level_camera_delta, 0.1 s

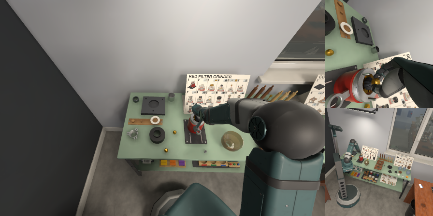R 222 698 441, 33 93 15, -41 0 91, 16, tips 16 33 124, 24 62 125, 7 65 124. Base. Head 49 54. Camera 861, 0 81 58, 100 0 0

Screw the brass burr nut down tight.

R499499501498507506484t502531486i497484494m498484494
